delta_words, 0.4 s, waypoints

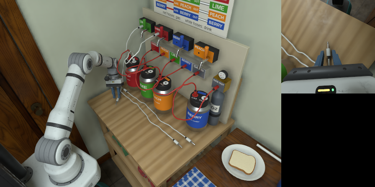R -248 928 1005, 2 90 -44, -96 13 23, 26. Base. Camera 966, -6 67 74, 100 9 0

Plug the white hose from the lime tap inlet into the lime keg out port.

R right 2 down 18 cw 2 tipright 2 B500500500
